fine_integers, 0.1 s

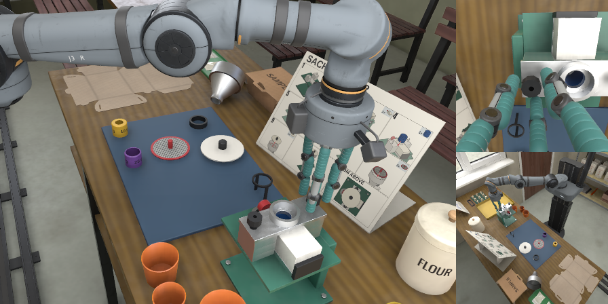R 642 -303 220, 0 0 -100, -79 -61 0, 33. Base. Camera 209 -666 710, 45 66 -60, 85 -52 7
64241,-30337,22003,-28186,13780,33,3290,0,0,0

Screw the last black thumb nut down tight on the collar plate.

64287,-30317,21980,-28199,13762,34,3290,0,-1,0
